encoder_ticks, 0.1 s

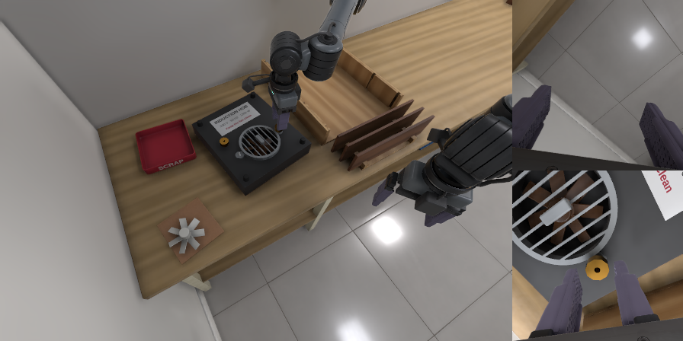R joints -15 5 -2 107 70 -95 163, 294 -337 104, 0 0 -100, -77 -64 0, 36. L joints 14 -8 -28 83 -2 -99 31, 463 6 162, 0 0 -100, 0 100 0, 94. Torso joints 639. Base. Camera 764 -181 628, -46 -23 -85, -43 90 -1
1873,2111,2031,3269,2848,962,3900,36,2209,1956,1730,2990,2024,921,2401,94,639,0,0,2048

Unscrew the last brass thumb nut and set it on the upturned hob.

1888,2046,2085,3233,2838,1015,3839,36,2209,1956,1730,2989,2024,922,2402,94,639,0,0,2048
